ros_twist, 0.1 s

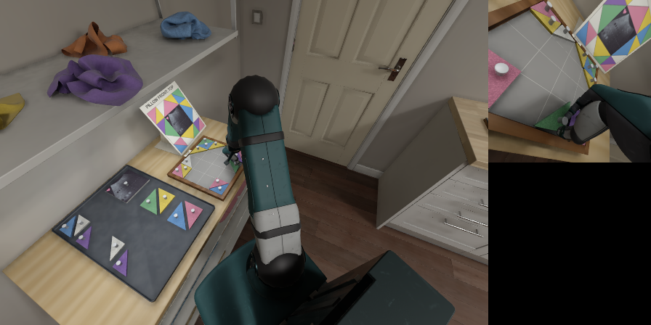R 544 -190 41, -19 -31 -93, 96 14 -24, 9, tips 15 29 125, 16 63 125, 6 44 72. Base. Camera 4 129 769, 54 -37 -76, -56 -83 0

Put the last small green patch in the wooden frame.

twist: {linear: {x: -0.003, y: 0.014, z: 0.000}, angular: {x: 0.00, y: 0.00, z: 0.00}}
gripper: {position: 0.010}
thumb: {thumb_x: 0.000, thumb_y: 0.000, thumb_z: 0.000}
index: {index_x: 0.000, index_y: 0.000, index_z: 0.000}
middle: {middle_x: 0.000, middle_y: 0.000, middle_z: 0.000}
cmd_vel: {linear: {x: 0.000, y: 0.000}, angular: {z: 0.00}}
